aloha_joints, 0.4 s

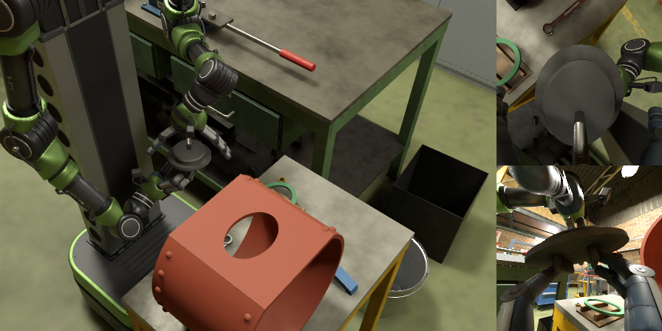R joints -24 -19 60 114 -95 -82, 231 21 131, 45 68 58, 76 -64 16, 44, tips 0 -31 144, 12 31 147, -12 29 146. L joints -29 -28 133 46 -102 77, 233 28 152, 14 -22 -96, -74 -67 5, 126, tips 0 101 128, 12 -100 130, -12 -101 130. Torso joints 620. Base. Camera 980 -627 1169, -44 52 -73, 76 65 1
[-0.502, -0.490, 2.317, 0.807, -1.785, 1.345, 1.00, 0.000, 0.101, 0.128, 0.012, -0.100, 0.130, -0.012, -0.101, 0.130, -0.413, -0.326, 1.046, 1.993, -1.666, -1.432, 0.35, 0.000, -0.031, 0.144, 0.012, 0.031, 0.147, -0.012, 0.029, 0.146, 0.620, 0.000, 0.000, 0.000]

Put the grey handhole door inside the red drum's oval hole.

[-0.479, -0.531, 2.337, 0.806, -1.787, 1.314, 1.00, 0.000, 0.090, 0.137, 0.012, -0.089, 0.137, -0.012, -0.089, 0.137, -0.250, -0.334, 1.098, 1.884, -1.753, -1.350, 0.23, 0.000, -0.003, 0.135, 0.012, 0.006, 0.140, -0.012, 0.007, 0.140, 0.621, 0.000, 0.000, 0.000]
